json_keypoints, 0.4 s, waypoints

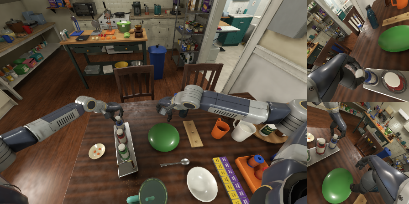R 498 -88 289, 0 0 -100, 86 50 0, 56, tips 16 11 125, 24 83 126, 6 82 126, -10 40 66, -22 39 59. L 580 185 184, 0 0 -100, -75 66 0, 23, tips 18 -26 124, 22 -64 125, 4 -64 125, -10 -43 56, -22 -42 51. Base. Camera 114 -6 778, 70 -5 -71, -7 -100 0
{"right": {"points": [497.3, -88.4, 409.4, 464.8, -107.4, 289.2, 530.5, -69.0, 289.5], "thumb": [15.6, 11.4, 124.6], "index": [24.3, 82.7, 126.1], "middle": [6.4, 82.4, 125.6], "ring": [-10.0, 40.4, 66.3], "little": [-21.5, 38.9, 59.4]}, "left": {"points": [579.8, 184.7, 304.4, 563.8, 199.4, 184.4, 596.3, 170.6, 184.4], "thumb": [17.7, -25.7, 124.2], "index": [21.5, -64.4, 125.3], "middle": [4.4, -63.9, 124.7], "ring": [-10.1, -43.2, 55.6], "little": [-22.1, -42.2, 50.7]}, "base": [0.0, 0.0, 0.000]}

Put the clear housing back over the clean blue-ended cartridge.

{"right": {"points": [498.0, -88.2, 409.1, 465.5, -108.0, 289.2, 530.8, -68.8, 289.1], "thumb": [15.6, 11.0, 124.6], "index": [24.3, 83.4, 126.1], "middle": [6.4, 83.8, 125.6], "ring": [-10.0, 40.4, 66.4], "little": [-21.5, 38.9, 59.6]}, "left": {"points": [578.9, 184.9, 302.3, 576.4, 199.7, 182.4, 582.4, 171.9, 182.2], "thumb": [16.7, -66.9, 104.2], "index": [19.9, -40.6, 116.1], "middle": [4.9, -44.7, 115.1], "ring": [-10.2, -43.5, 55.5], "little": [-21.7, -42.2, 50.6]}, "base": [0.1, 0.0, 0.000]}
